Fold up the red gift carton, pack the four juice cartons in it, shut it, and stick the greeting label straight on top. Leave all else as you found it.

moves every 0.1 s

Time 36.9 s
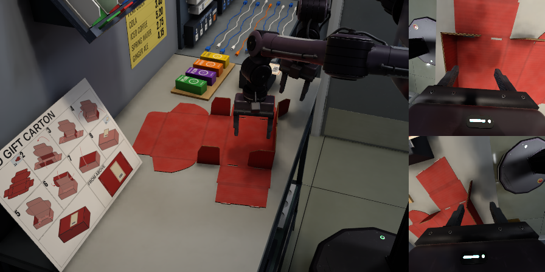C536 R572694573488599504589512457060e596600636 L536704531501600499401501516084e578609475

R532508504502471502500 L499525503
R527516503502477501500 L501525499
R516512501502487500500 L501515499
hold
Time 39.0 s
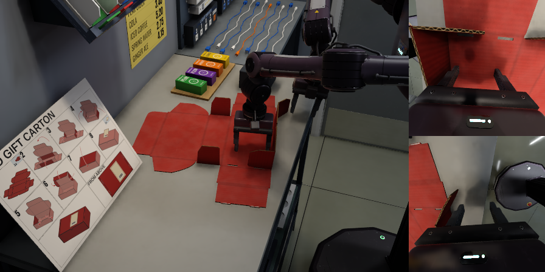C536 R581715574486599502598514485060e597613639 L536718531500600500401500516082e578619478

R483507527
R471500525
R465499515
R463497502500501499500
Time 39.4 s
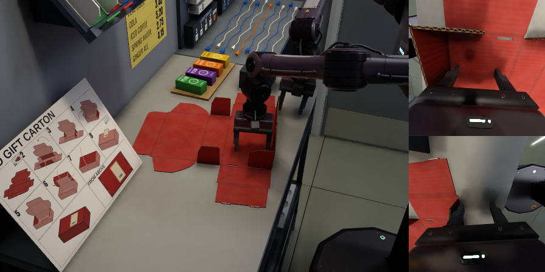C536 R570717584486599502598514485060e604615644 L536718531500600499401500516082e578619478

R464494491500501497500
R470490480499500494500
R479487471498500492500e468491471
R490489465499500493500
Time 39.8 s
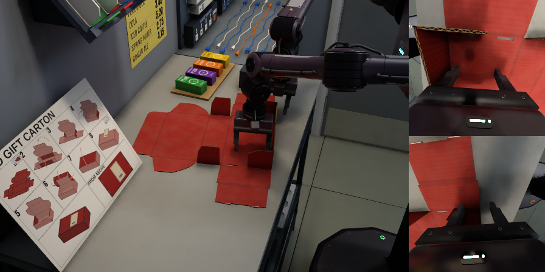C536 R558713577495600501599505484060e593612634 L536718531500600499401500516082e578619478

R498492464499500495470e475493472
R502496472
R501499482
R501500488
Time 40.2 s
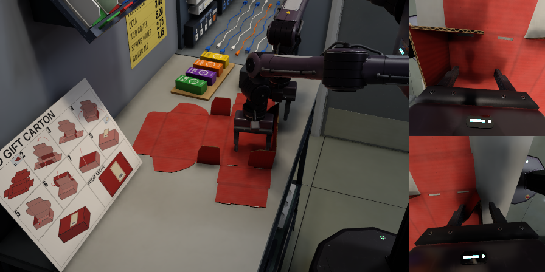C536 R557711565499600500599501483049e585611625 L536718531500600500401500516082e578619479

R501499489
R501500493
hold
hold
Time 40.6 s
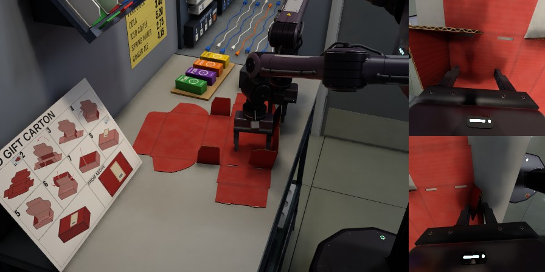C536 R558711562499600500599501484030e583611623 L536718531500600500401500516082e578619479

R500500500500500499470
hold
hold
hold
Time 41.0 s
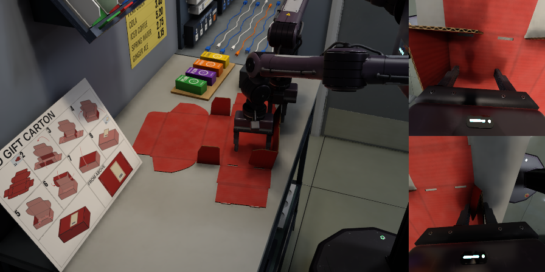C536 R558711562500600500599500484028e583611623 L536718531500600500401500516082e578619479

hold
hold
hold
hold
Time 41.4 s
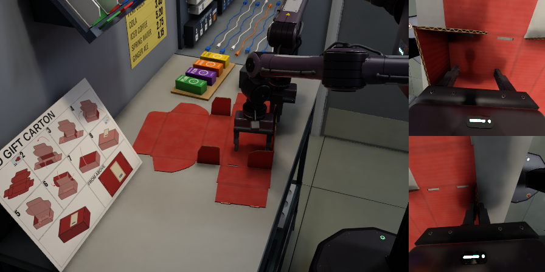C536 R557711562498600500599501483011e583611623 L536718531500600499401500517082e578619478

hold
hold
R504500499500499498538
hold
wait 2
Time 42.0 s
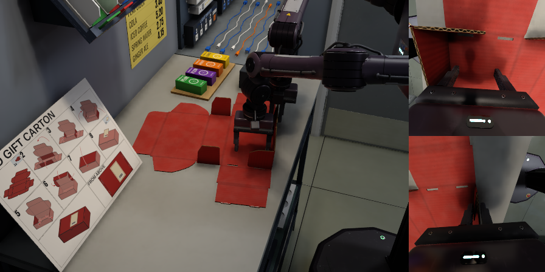C536 R557711562499600500599501483024e583611623 L536718531500600499401500517082e578619478

hold
hold
R498500500
R490500505
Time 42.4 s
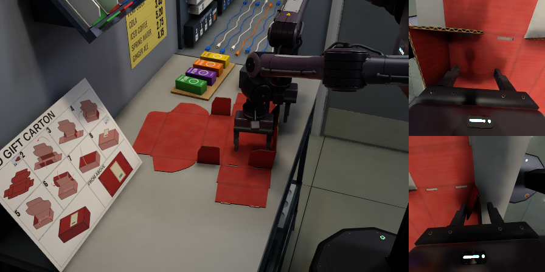C536 R557711562500600500599500484049e583611623 L536718531500600499401500517082e578619479

R484500511
R489500517
R499500521
R504500522500500500497
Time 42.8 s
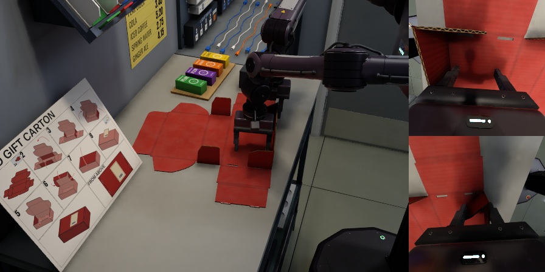C536 R553711569500600500599500484049e586611627 L536718531500600500401500517082e578619479

R506500521
R508500520e514497515
R509500518
R505500510
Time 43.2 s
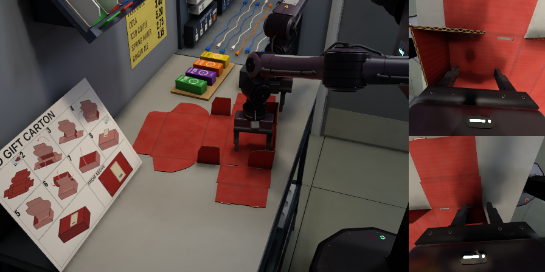C536 R557711578500600500599500484046e593610634 L536718531500600499401500517082e578619478

R502500503
hold
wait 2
R499500499500500500503
hold
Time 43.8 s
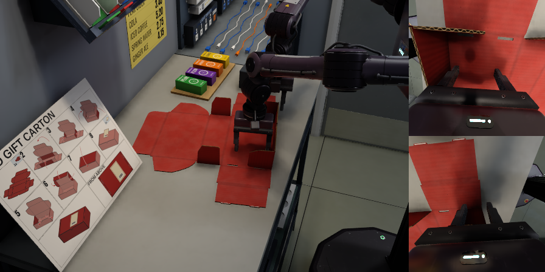C536 R557711579500600500599500484046e593610635 L536718531500600499401500517082e578619478

hold
R500500500
R500497500 L502511499500500500515
R499479500500502500500 L502506501501500499500
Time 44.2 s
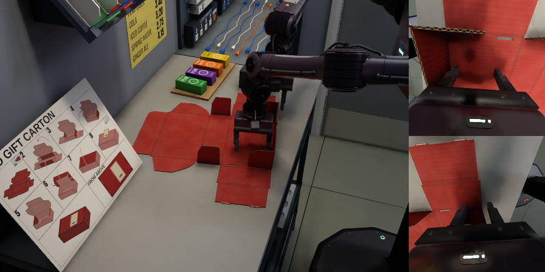C536 R557709579500600500599500483049e593610635 L536718531500600499401500517082e578619478

R495462499500505501487 L502500503502500499500
R483467500499516502500 L502494506503500499500
R472482500498527503500e494493494 L502488506503500499500e500492499
R467493500498532503500 L502486505504500500500
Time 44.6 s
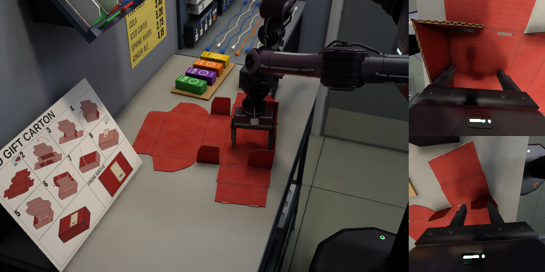C536 R547698580496600498589502455047e595606635 L536715534501600503401500517097e578617477

R466498500498533503500 L502489506505500500500
R466501500498533504500 L502494510506500499500
R466501501498533504500 L502498514507500498500
R466501502498533504500 L502500516507500499500
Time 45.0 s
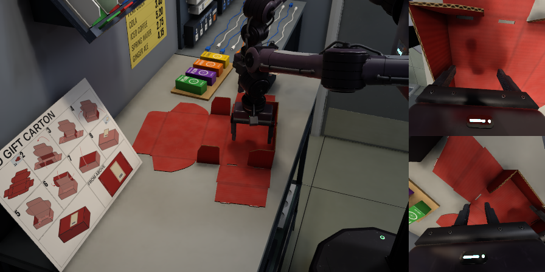C536 R531698580491600498555504417036e590608631 L536713539503599513401501517097e578617475

R466501502498533504500e485503483 L502500516508500499500
R466501501498533504500 L502500515508500499500
R466500501498533504500 L502500514508500499500
R467500501498533504500 L502500515508500499500
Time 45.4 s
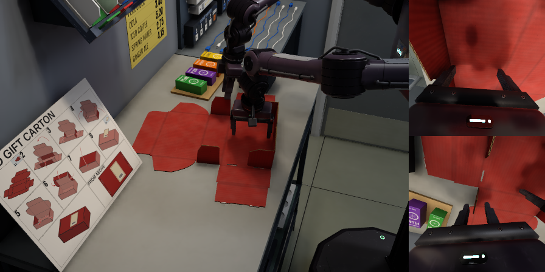C536 R515699581485599501506502400036e584609624 L537713547504597525401500517097e578619474

R469500501498530504500 L502501514508500499500
R482500501499518502500 L502500509505500499500
R495499500499506501500
hold
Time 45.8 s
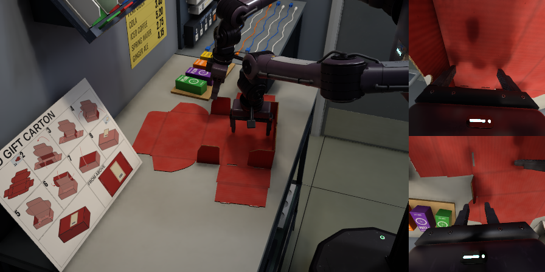C536 R508699582483599503483500401036e580612619 L537714550506595530401501517097e578622474

hold
hold
hold
R501513499 L500506499
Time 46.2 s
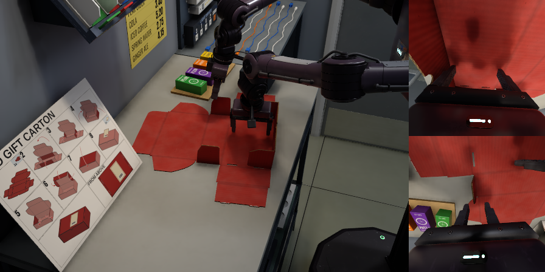C536 R508699582483598503484500401036e580612619 L537714550505595530401500517097e578622474

R501527500 L500513501500499500500
R501532501e495514492 L500517501
R500528501e495511491 L501517500
R501516499 L502515498
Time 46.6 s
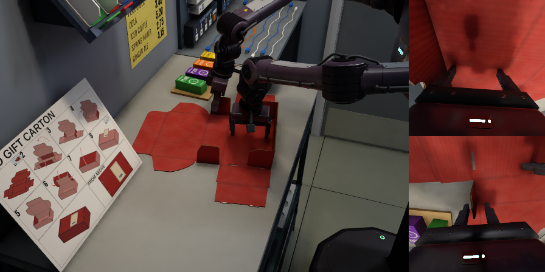C536 R509712582483599503484500401036e579617617 L536718551505595531401500516096e578624476

R500506500
hold
R498500500500500500491
hold
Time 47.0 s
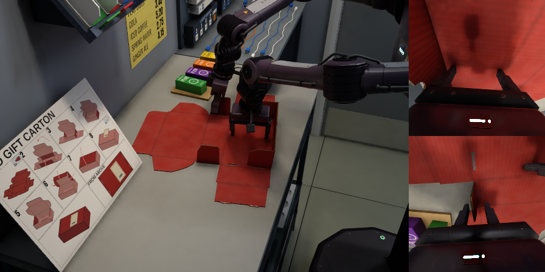C536 R509713582483598503484500401036e579618616 L536718551505595531401500516096e578624477

hold
hold
hold
R500500499500500500492
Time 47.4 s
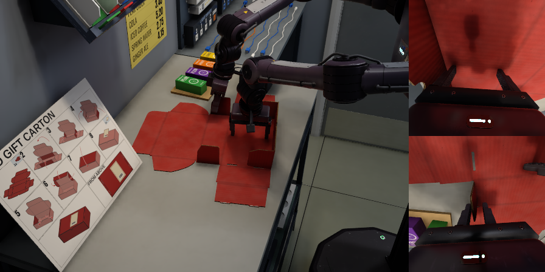C536 R508713582483598503484500401020e579618616 L536718551505595531401500516096e578624477

hold
R500500500500500500492
hold
R499500500500500500496
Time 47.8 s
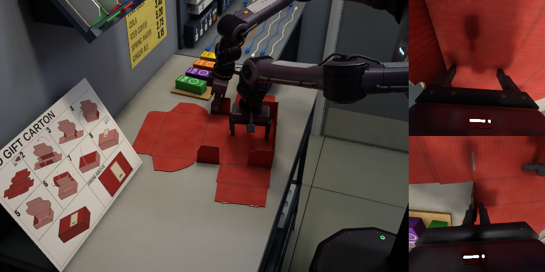C536 R509713582483598503484500401010e579618616 L536718551505595531401500516096e578624477

hold
R499500499500500500497
hold
hold
R500499499500500501500
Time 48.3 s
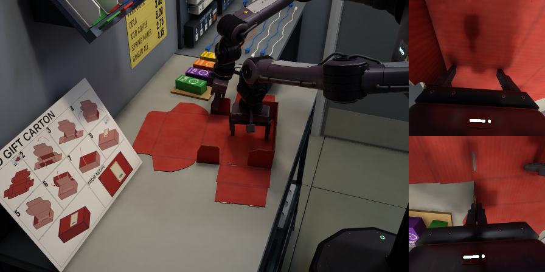C536 R509713582483598503484500401002e579618616 L536718551505595531401500516096e578624477

R501496499501500507500
R503493498502500514500
R504492498502500517500
R506491498502499516500
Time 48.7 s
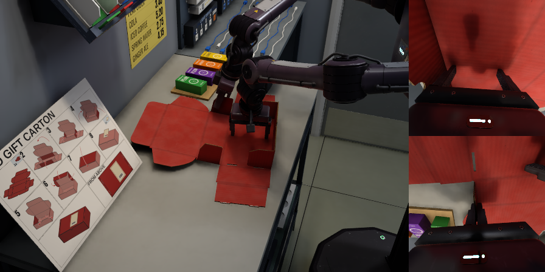C536 R510710582465594507483501401002e584617624 L536718551505595531401500516096e578624477

R510490497502499512500
R514488496501500508500
R521488495
R526489494e506493508
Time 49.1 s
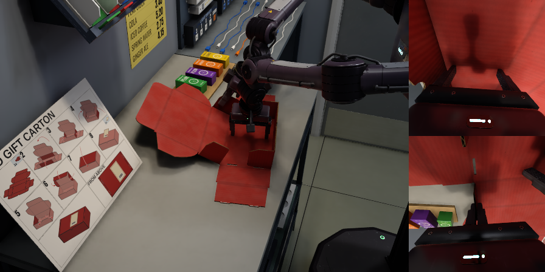C536 R515707581451587509483500401003e589617631 L536718551505595531401500516096e578624476

R528492493e505492505
R529496492e506498505
R529502492499498495500e505501505
R529507491499498494500e502501502
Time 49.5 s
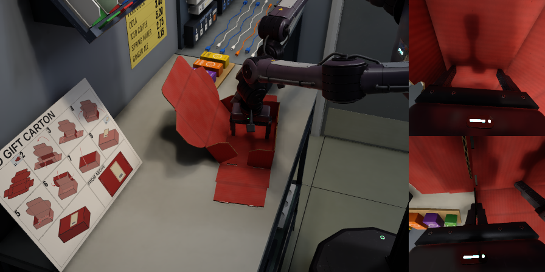C536 R525705580451587509482500402003e592615634 L537718551505595531401500517096e578624476

R528513492499498493500
R525518493499498492500
R516519494
R508518496
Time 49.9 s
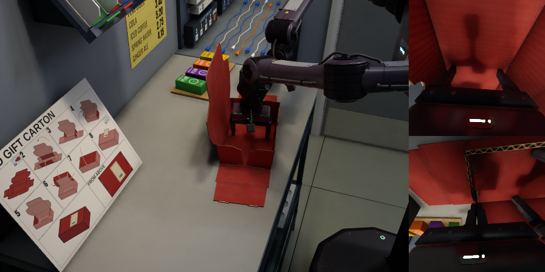C536 R533709578455589509482500402003e592617634 L537718551505595531401500517096e578624477

R503515498
hold
hold
hold
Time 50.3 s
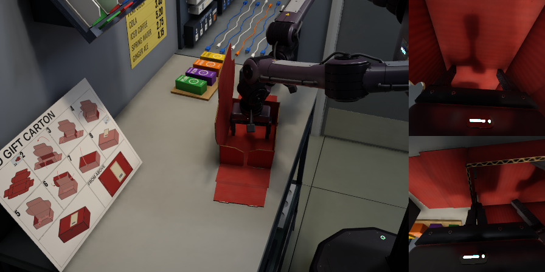C536 R534711578456589508482500402003e592618634 L537718551505595531401500517096e579625478

L501492497499499500500
L500471493497499500460
L498456484493499502460
R504506500500499497500 L500456471487499502460
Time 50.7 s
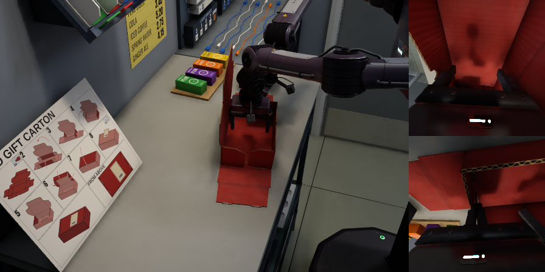C536 R532712578456589508483500401003e592618634 L536707547504597525401500516094e577617474

L499462461483497502460e501466501
L497469456482492502460e503466503
L495481455487481500460e503474496
L493491458493471499460e502485487
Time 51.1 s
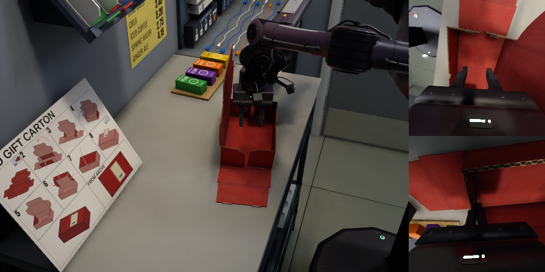C536 R532712578456589507484500401002e592618634 L534694530501600503400501501037e578603472

L494498462498466499463e500496482
L494501466500465499500e500501479
L494502468500465499500e501501480
L495502469500466499500e501503481
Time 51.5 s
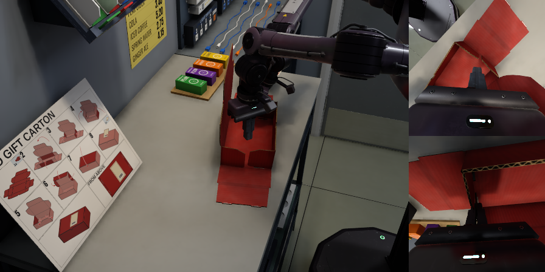C536 R532712578456589507483500401002e593618634 L531694514501600501414502449000e579601462

L495501470501466499500e501507480
L495501469501465499500e502507479
L494502467500465499500e503502482
L493503466500467500500e504502482
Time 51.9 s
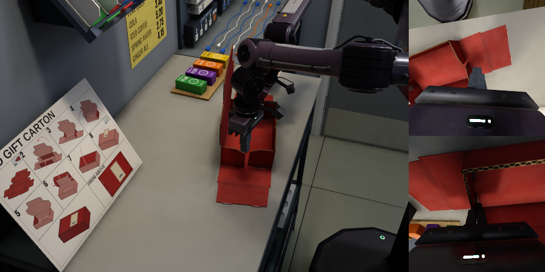C536 R532712578456589507483500401002e593618634 L528695500502600503452503412000e580603451

L492504460501471501500e506504476
L492506453501478502500
L493509450500488503500
L493513452500496504500
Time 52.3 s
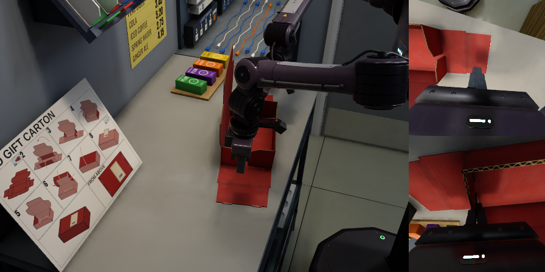C536 R532712578456589507483500401002e593618635 L524698481498600504484503401000e584605438

L495524463500500504500
L497533476499500502500
L499523488499500501500
L500507497
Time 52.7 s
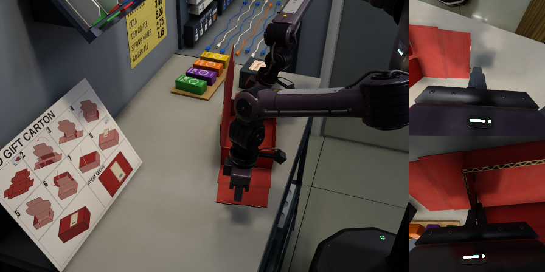C536 R533712577456590507483500401002e593618635 L522709469494600503484502401000e586610433

hold
hold
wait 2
L501499501
L500499502
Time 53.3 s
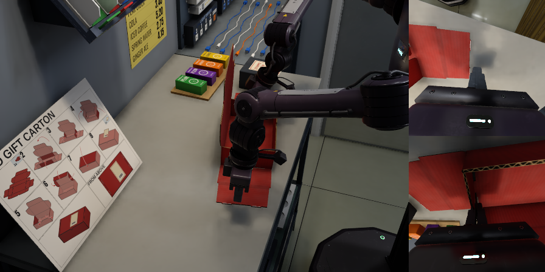C536 R533712577456590507484500401002e593618634 L522709469494600503484502401000e586611433

hold
L501500500
hold
L502502499
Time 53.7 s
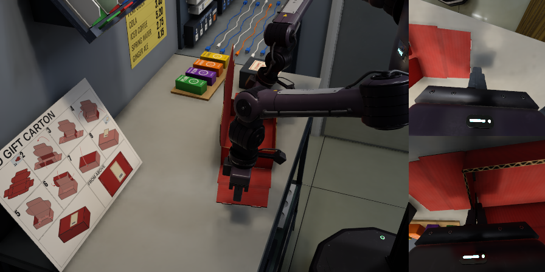C536 R533712577456590507484500401002e593618634 L521709469494600503484502401000e586611433

R504505502497500498500 L504514499500499500500
R504505502495500498500 L505526500500498500500
L504523502501499500500
R504505501499499498500 L502513503502500500500
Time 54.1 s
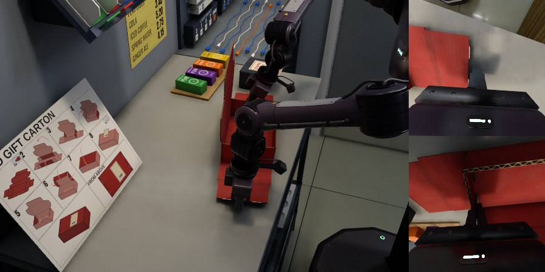C536 R533712578456590503484496401002e595618637 L523718470494600504485503401000e586615434

L502506504502500500500
L502501507502500500500
L502499507502500500500
L502498507504500500500
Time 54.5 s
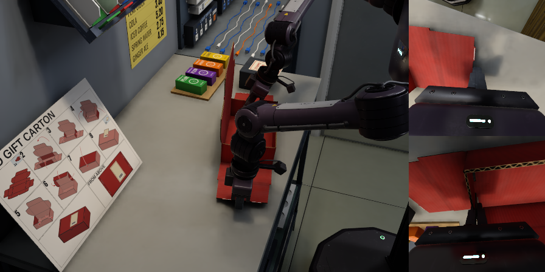C536 R533712578455589503484496401002e595618637 L523719473494600507485506401000e586617434

R503505501501500497500 L502494506510499501500
R503505500502500497500 L501489507516499502500
R503505499503500497500 L501485508519499503500
L501484510518499504500
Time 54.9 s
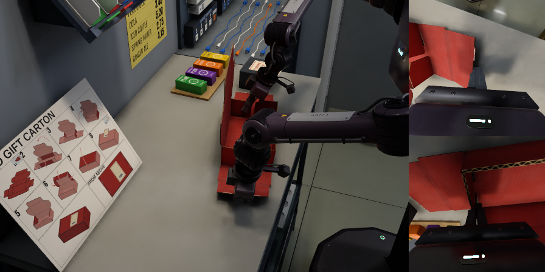C536 R533712578456590507483500401002e593618635 L523714475491595530487529405000e591618424

R503505500501499498500 L500485511515498505500
L500486513512497506540
L500488514507497508540
L499488515503496510540e512500489
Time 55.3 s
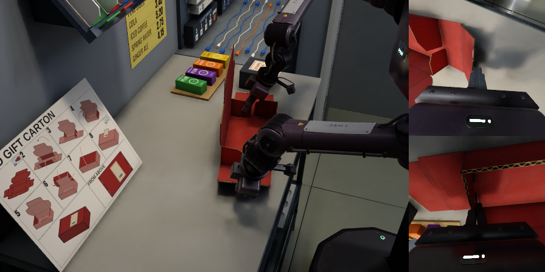C536 R533712578456589508483500401002e593618635 L523708480479588543487541410000e599620416

L498480518503495512540e513499488
L497472520505494512540e511498489
L498475527508494510540e508501493
R503505500500499498500 L499483534510495508528
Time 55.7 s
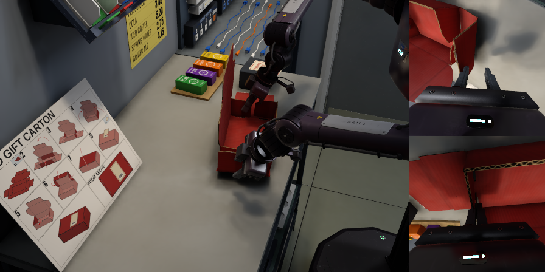C536 R533712578457590508483500401002e593618635 L522697490461579548487547413044e604619411

L500492535509497505500
L501498533507498502500
L502502529506499501500
L503504525505500500500
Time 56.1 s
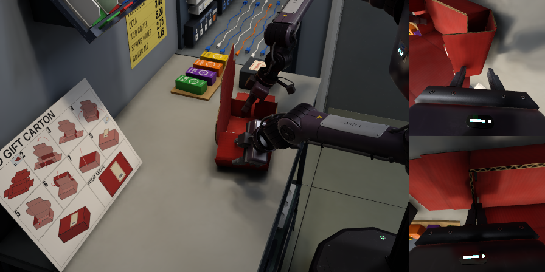C536 R533712578456590508483500401002e593618635 L522697504458572555488556418050e602624413

L503506522
L503508521501500500500e489505512
L503508521e488502513
L503506520e489504513
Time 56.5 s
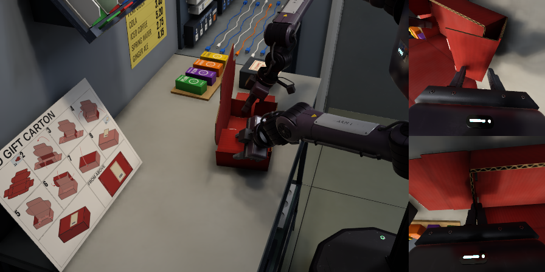C536 R533712578456590508483500401002e593618635 L523700514458571557488558419051e598626417

L503503513
hold
hold
hold
L496510502495503500500
